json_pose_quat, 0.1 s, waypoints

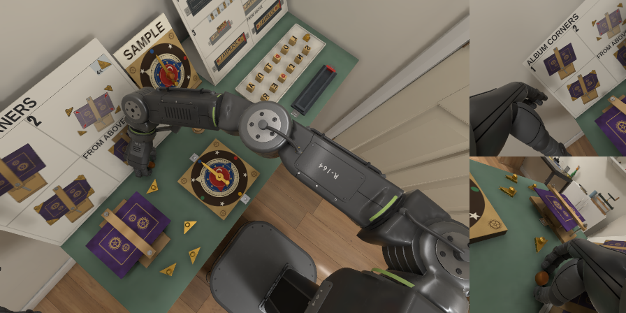R 595 -60 12, 0 0 -100, -32 95 0, 29, tips 12 19 104, 20 60 105, 6 60 105, -8 34 55, -18 33 50. L 523 223 255, 0 0 -100, -100 0 0, 81, tips 13 10 103, 18 -89 104, 3 -90 105, -11 -90 102, -24 -88 86. Base. Camera 347 -50 685, 11 -26 -96, -78 -62 8
{"right": {"position": [0.595, -0.060, 0.012], "rotation": [0.000, -0.160, 0.987, -0.001], "gripper": 0.029, "thumb": [0.012, 0.019, 0.104], "index": [0.020, 0.060, 0.105], "middle": [0.006, 0.060, 0.105], "ring": [-0.008, 0.034, 0.055], "little": [-0.018, 0.033, 0.050]}, "left": {"position": [0.523, 0.223, 0.255], "rotation": [0.001, 0.707, -0.707, 0.000], "gripper": 0.081, "thumb": [0.013, 0.010, 0.103], "index": [0.018, -0.089, 0.104], "middle": [0.003, -0.090, 0.105], "ring": [-0.011, -0.090, 0.102], "little": [-0.024, -0.088, 0.086]}, "base": [0.000, 0.000, 0.000]}

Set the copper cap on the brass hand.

{"right": {"position": [0.595, -0.061, 0.012], "rotation": [0.000, -0.164, 0.987, 0.000], "gripper": 0.026, "thumb": [0.013, 0.021, 0.104], "index": [0.020, 0.057, 0.105], "middle": [0.005, 0.057, 0.105]}, "left": {"position": [0.524, 0.222, 0.255], "rotation": [0.000, 0.707, -0.707, 0.000]}}
